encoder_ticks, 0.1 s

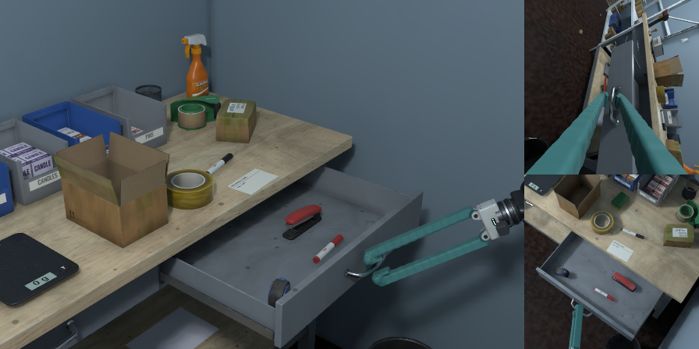R joints -3 16 144 90 58 -47, 583 371 56, 15 85 -50, 42 41 81, 24. Torso joints 190. Camera -724 807 999, 88 -10 -46, -11 -99 1
2017,2235,3685,3076,2704,1514,24,190

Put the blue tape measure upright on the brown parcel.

2021,2228,3685,3065,2702,1521,24,190
